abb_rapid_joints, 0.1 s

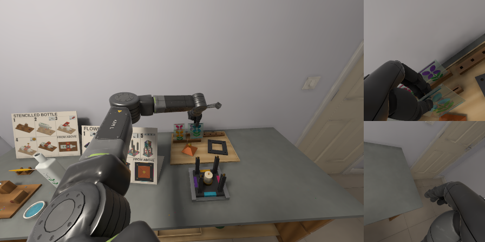R joints 118 32 -60 100 83 -115 64, 418 -127 522, 0 0 -100, 100 0 0, 96, tips 15 -12 123, 21 106 124, 4 106 125, -13 107 122, -28 104 102. L joints 105 57 -109 85 61 -73 81, 575 435 201, 0 0 -100, -70 -72 0, 0, tips 15 -40 124, 24 -54 125, 6 -53 125, -10 -42 57, -21 -41 51. Torso joints 299. Base. Head 44 31. Camera 75 64 631, 59 59 -54, 70 -72 -3
T_ROB_R: MoveAbsJ [117.5,31.9,-59.7,99.6,83.5,-115.0,63.7], vmax, fine, tool0;
T_ROB_R: g_MoveTo 96.0;
T_ROB_R: Set_thumb [15.0,-12.0,123.1];
T_ROB_R: Set_index [21.1,105.6,124.2];
T_ROB_R: Set_middle [4.0,106.3,125.3];
T_ROB_R: Set_ring [-12.5,106.7,121.6];
T_ROB_R: Set_little [-28.1,104.4,102.2];
T_ROB_L: MoveAbsJ [104.7,56.7,-109.1,85.3,60.7,-73.2,80.8], vmax, fine, tool0;
T_ROB_L: g_MoveTo 0.0;
T_ROB_L: Set_thumb [15.1,-40.1,124.3];
T_ROB_L: Set_index [23.9,-53.7,124.8];
T_ROB_L: Set_middle [6.1,-53.0,125.5];
T_ROB_L: Set_ring [-10.1,-41.5,56.9];
T_ROB_L: Set_little [-21.4,-40.7,51.4];
Set_torso [299.2];
Set_base [0.0,0.0,0.0];
Set_head [44.1,31.4];

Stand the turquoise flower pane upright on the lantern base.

T_ROB_R: MoveAbsJ [117.5,31.9,-59.7,99.5,83.4,-115.0,63.6], vmax, fine, tool0;
T_ROB_R: Set_thumb [14.9,-12.0,123.1];
T_ROB_L: MoveAbsJ [108.6,58.5,-107.0,97.9,61.2,-83.0,87.2], vmax, fine, tool0;
T_ROB_L: Set_thumb [16.2,-53.0,119.4];
T_ROB_L: Set_index [22.5,-47.9,122.5];
T_ROB_L: Set_middle [5.5,-45.4,121.8];
T_ROB_L: Set_ring [-10.4,-41.8,56.6];
T_ROB_L: Set_little [-21.4,-41.7,50.4];
Set_base [0.0,0.1,0.0];
